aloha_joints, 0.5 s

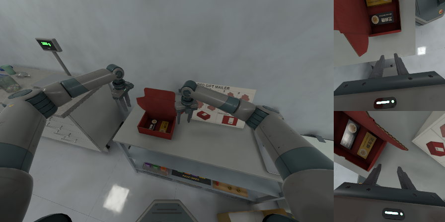R joints 67 27 -73 96 69 -98 55, 617 -111 136, 1 0 -100, 19 -98 0, 60. L joints 81 38 -83 80 82 -89 -63, 702 276 182, 0 0 -100, -97 25 0, 36. Torso joints 790. Base. Head 0 45. Camera 139 0 717, 70 0 -71, 0 -100 0
[1.408, 0.660, -1.454, 1.397, 1.440, -1.562, -1.099, 0.28, 1.175, 0.464, -1.275, 1.682, 1.213, -1.703, 0.951, 0.47, 0.790, 0.000, 0.000, 0.000, 0.002, 0.786]

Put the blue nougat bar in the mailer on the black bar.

[1.407, 0.660, -1.455, 1.396, 1.439, -1.561, -1.099, 0.28, 1.127, 0.883, -1.256, 1.831, 1.290, -1.602, 0.349, 0.47, 0.790, 0.000, 0.000, 0.000, 0.004, 0.786]
